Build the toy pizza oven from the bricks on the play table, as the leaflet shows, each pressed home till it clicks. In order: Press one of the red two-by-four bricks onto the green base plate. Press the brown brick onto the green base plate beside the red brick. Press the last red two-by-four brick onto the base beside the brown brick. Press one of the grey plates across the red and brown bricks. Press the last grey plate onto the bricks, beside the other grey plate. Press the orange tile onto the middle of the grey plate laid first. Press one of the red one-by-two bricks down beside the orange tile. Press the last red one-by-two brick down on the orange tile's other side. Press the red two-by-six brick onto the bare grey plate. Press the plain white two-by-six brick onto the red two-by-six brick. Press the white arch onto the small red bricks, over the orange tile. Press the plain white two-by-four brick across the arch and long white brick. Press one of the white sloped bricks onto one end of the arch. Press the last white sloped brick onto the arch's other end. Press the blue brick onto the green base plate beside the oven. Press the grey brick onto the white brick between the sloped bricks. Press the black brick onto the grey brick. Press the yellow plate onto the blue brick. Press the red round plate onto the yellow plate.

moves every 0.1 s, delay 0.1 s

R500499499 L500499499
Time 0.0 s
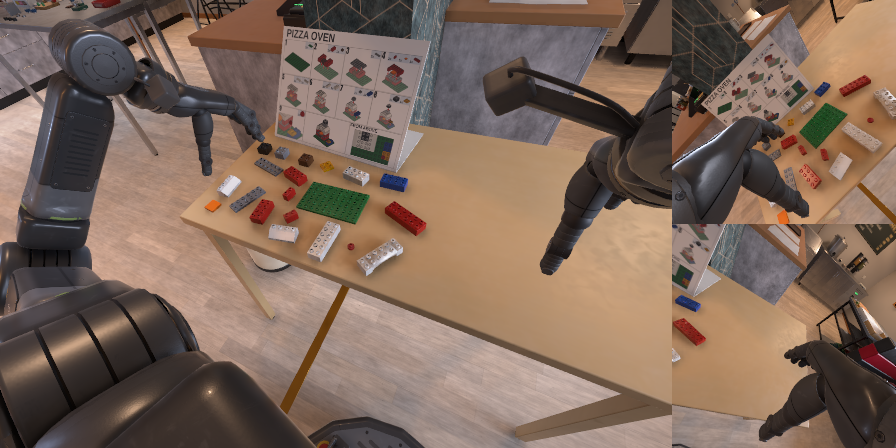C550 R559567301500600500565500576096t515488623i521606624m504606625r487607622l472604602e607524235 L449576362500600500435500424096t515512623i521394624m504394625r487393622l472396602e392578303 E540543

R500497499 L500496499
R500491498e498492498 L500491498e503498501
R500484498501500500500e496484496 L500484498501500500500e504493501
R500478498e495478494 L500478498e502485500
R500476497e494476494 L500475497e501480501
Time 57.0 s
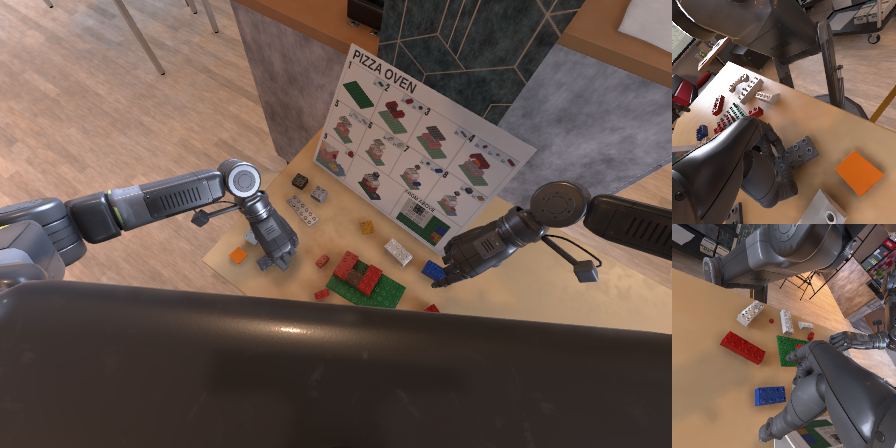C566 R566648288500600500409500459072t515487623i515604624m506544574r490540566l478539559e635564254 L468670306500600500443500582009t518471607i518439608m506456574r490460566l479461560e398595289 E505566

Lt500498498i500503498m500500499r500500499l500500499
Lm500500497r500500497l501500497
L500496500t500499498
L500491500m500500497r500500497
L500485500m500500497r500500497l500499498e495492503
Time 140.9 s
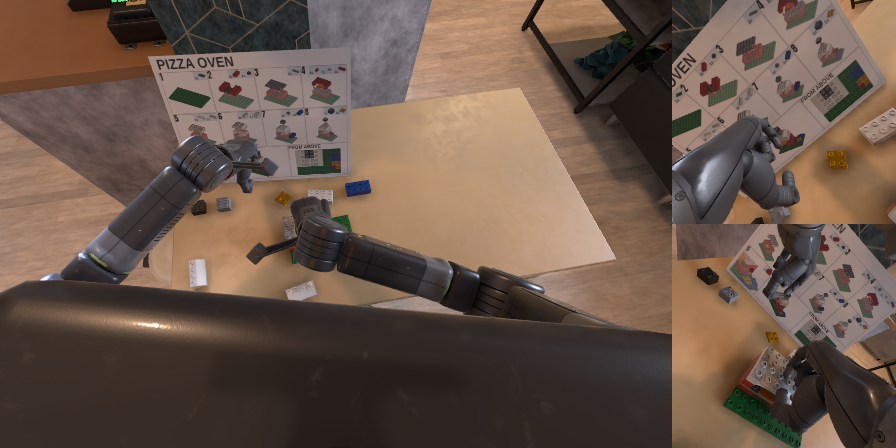C566 R487654314501600501475499597009t518530607i518561609m507545565r490543558l478541553e569619269 L455649348500600500494500400022t517479607i517428608m507456574r490460566l479461560e401610265 E505566

R500493500t500497499i500503499
Rt500499500i500504500m500499504r500498503l500498502
R501499501m500500506r500498504l500498503
Rt500501500i500501500m500500506r500500504l500499502
R501499500m500500505r500500504l501500502
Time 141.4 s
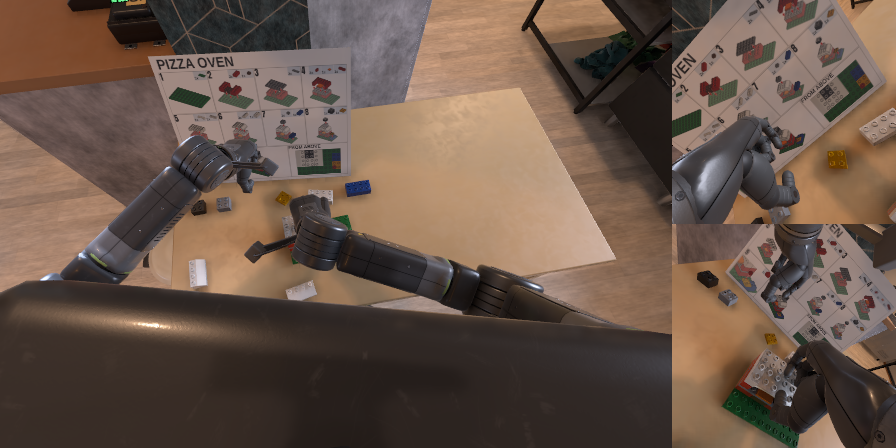C566 R487652315501600501474499597013t518528607i518566608m507544569r490541561l478539555e568619270 L455649348500600500494500400022t517479607i517428608m507456574r490460566l479461560e401610265 E505566

Rm500499504r500501503l501500502
R501500500500500501500t500506500i500495500r500499504l501499504
R501500500501500501500t500505500
R501501499502500501500i501495500l500500502
R500501499502500502500i501495500
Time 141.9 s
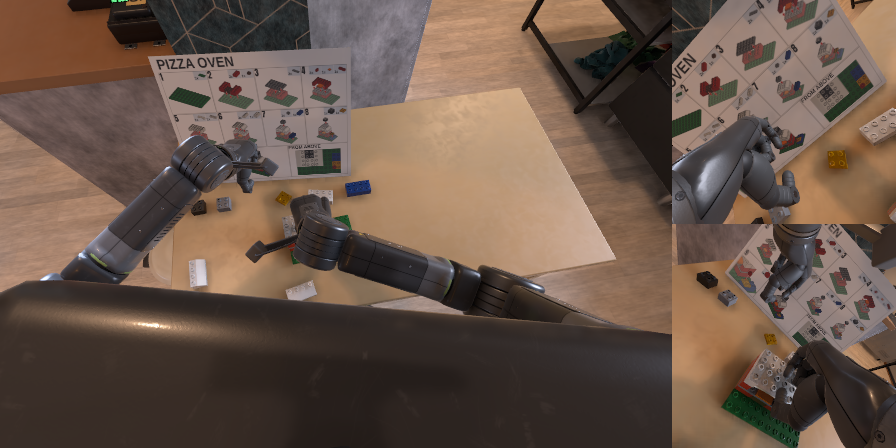C566 R487652315500600502475498597005t518532607i518561608m507543574r490540566l479539559e569619269 L455649348500600500494500400022t517479607i517428608m507456574r490460566l479461560e401610265 E505566

R501505499t500501500e504500500
R502511499501500500500t500502500
R502513500t500503500
R503513499499500499500t500499500i500499500
R504514498497500498500t500501499i500497499m500500498r500500498l500500498
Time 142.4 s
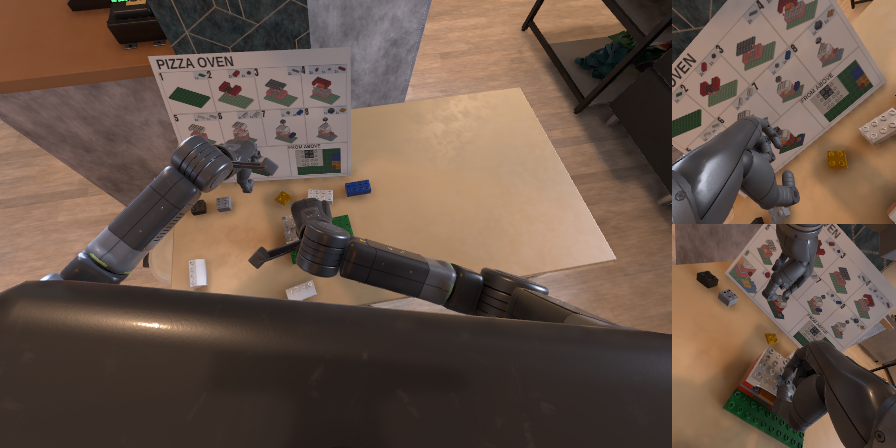C566 R487655315498600505475495597000t518535606i519556607m507543574r490540566l478539560e570619268 L455648348500600500494500400022t517479607i517428608m507456574r490460566l479461560e401610265 E505566

R504515498493501497500m500500497r500500497l501500497
R504515498496501497500m500500497
R505514497505500499500m500500497r500500497l501501497
R505514496506500500500m500500497r500500497
R504513497498500498500
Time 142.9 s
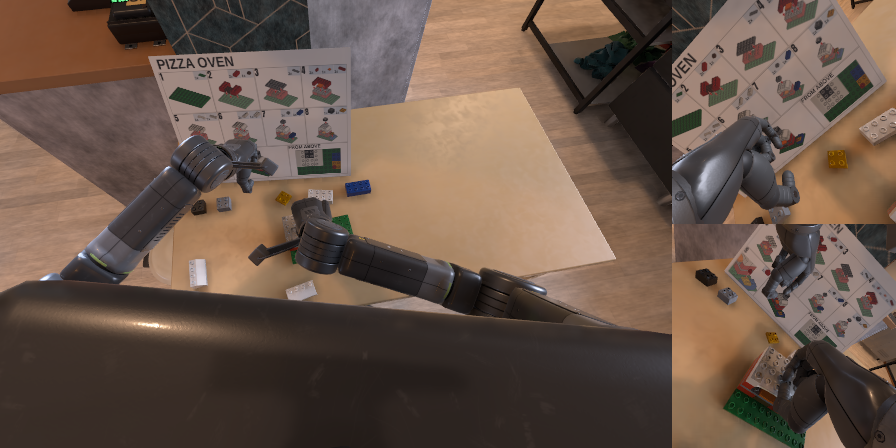C566 R487655315498600505475495597000t518537603i519554604m507544571r490540563l479539556e570620268 L455648348500600500494500400022t517479607i517428608m507456574r490460566l479461560e401610265 E505566

R503511498494500497500m500500497r500500497l500500498
R503507498496500498500
R502503498499500499500m500500497r500501498l500501498
R501499499501499500500m500501498r500501498
R501494499t500500501l500501499
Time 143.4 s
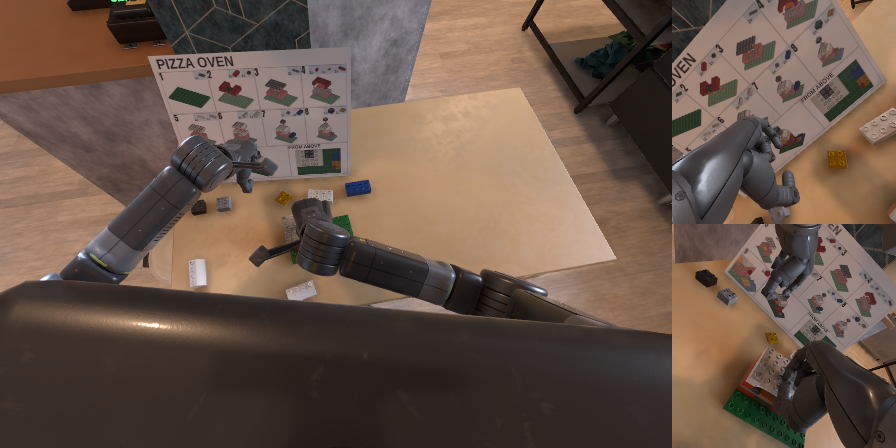C566 R487655314499600504475496597000t518537604i519554605m507544566r490541559l479541553e570620268 L455648348500600500494500400022t517479607i517428608m507456574r490460566l479461560e401610265 E505566

R501489499t500501501m500501499r500501499e500497505
R500489500t499500502i499503502m499499508r500499507l501498506
hold
R501498501l500499505
Rl500500502
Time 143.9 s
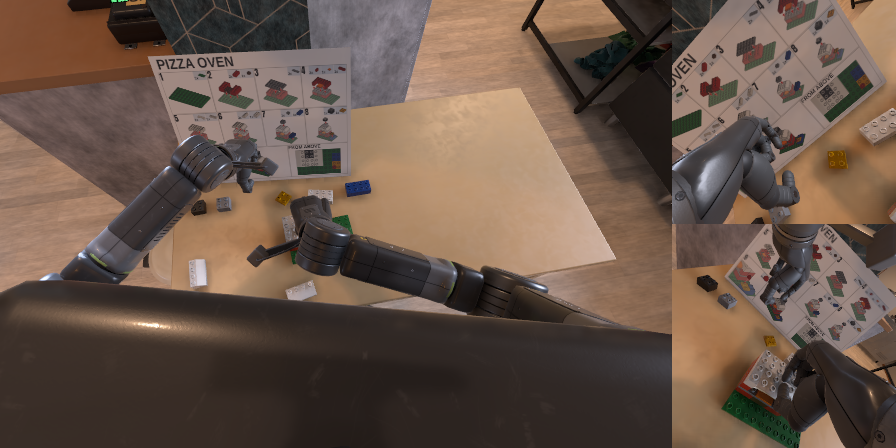C566 R487652314499600504474495597000t517537606i519556608m506543572r490540564l479539558e570619269 L455648348500600500494500400022t517479607i517428608m507456574r490460566l479461560e401610265 E505566

R501499500m500500502r500500502l500500502
Rr500500501l500500501
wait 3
R507489497500496500500m500501500 L506492500
R514480493500491500500 L513485499
R525478489499483500500 L527486498
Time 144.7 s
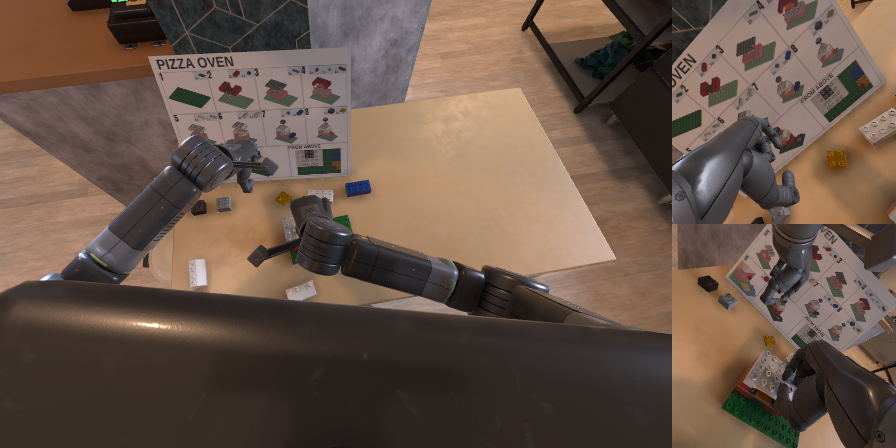C566 R488650314499600504472495596000t517537606i518557608m506543574r490540566l479539559e572619269 L456647348500600500494500400022t517479607i517428608m507456574r490460566l479461560e402610265 E505566

R535482484499476500500 L540493498
R541487481499472500500e563473503 L550501498
R543491480499470499500 L553508497500499500500
R543494480498469499500 L551517496
R542497480498469499500 L545524497
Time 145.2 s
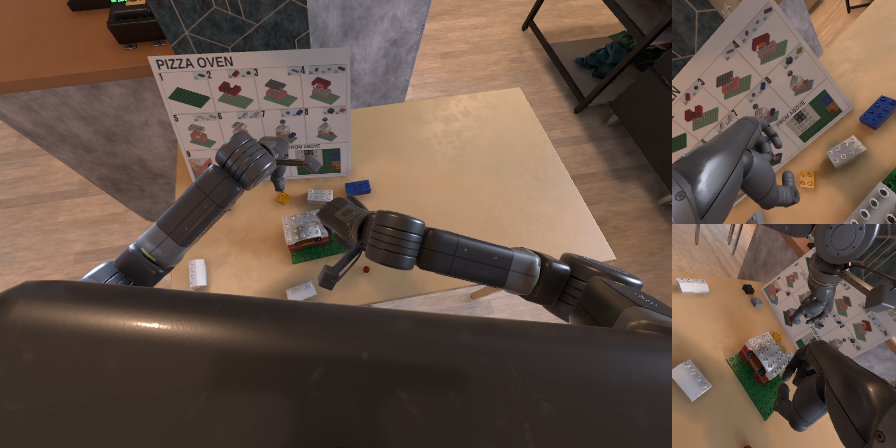C566 R505642305498600503435497575000t517537606i518557608m506544574r490540566l479539559e599607270 L476646346500600500494500400022t517479607i517428608m507456574r490460566l479461560e417617271 E505566

R542500479499469499500 L535530498e526508500
R541503479499469499500 L523532498e517505498
R539507482499471499500 L512528499
R535511484499474499500 L504522499
R524516489499482500500 L500512500
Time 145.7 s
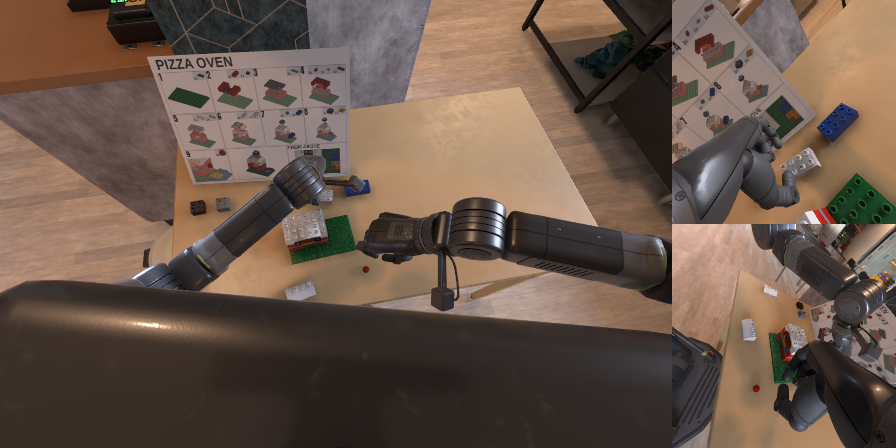C566 R527642294499600501404499529000t517537606i518557608m506544574r490540566l479539559e624584265 L493661345500600500495500400022t517479607i517428608m507456574r490460566l479461560e430621271 E505566

R513517494499490500500
R506512498500495499500
L499499500
R499500500500500500500
hold
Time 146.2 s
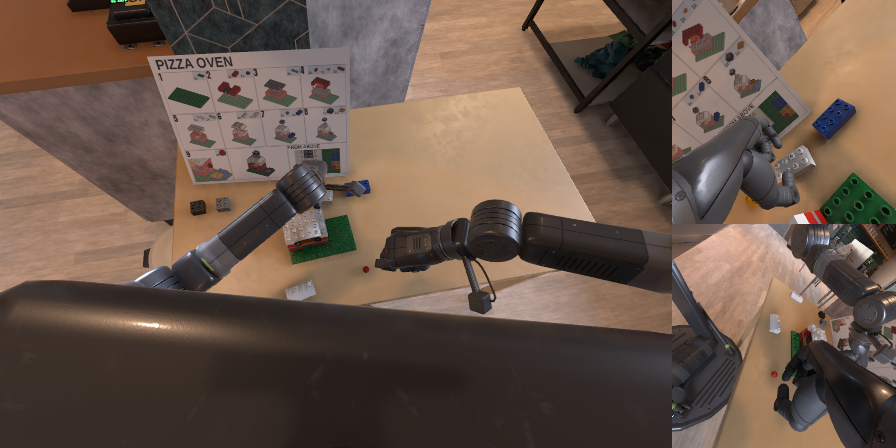C566 R534649290499600500401499510000t517537606i518557608m506544574r490540566l479539559e628579263 L493664345500600500494500400022t517479607i517428608m507456574r490460566l479461560e430622270 E505566

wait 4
R498499500 L498499501
hold
hold
hold
L500504499t500494500i500505500
L500508498
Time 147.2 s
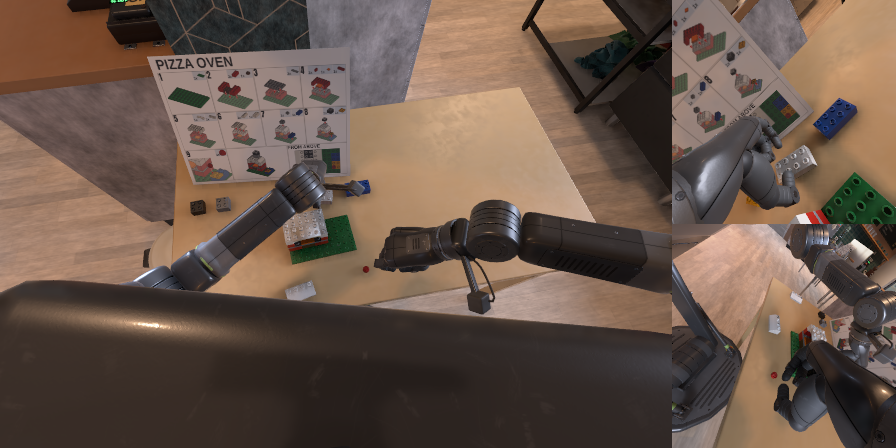C566 R534648290499600500401499510000t517537606i518557608m506544574r490540566l479539559e627579263 L493664345500600500494500400020t517478607i517428608m507456574r490460566l479461560e430622270 E505566

L500509498i501505500
L500507500i501505500
L500504500i501505500
Lt500499500i500505500
Lt500498500i500505500
